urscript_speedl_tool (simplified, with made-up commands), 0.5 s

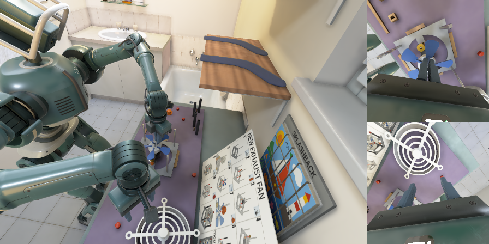R -82 493 203, -1 100 0, -69 0 -72, 63. L -67 557 509, -1 100 5, 71 4 -70, 4. Base. Camera 675, 5 66 75, 100 -7 0

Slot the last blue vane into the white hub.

right: speedl(in_tool([0.000, 0.000, 0.000, 0.00, 0.00, 0.00]), a=5)
right: rq_move(109)
left: speedl(in_tool([0.000, 0.002, 0.014, 0.00, -0.02, 0.02]), a=5)
left: rq_move(255)
set_base([0.000, 0.000, 0.000])
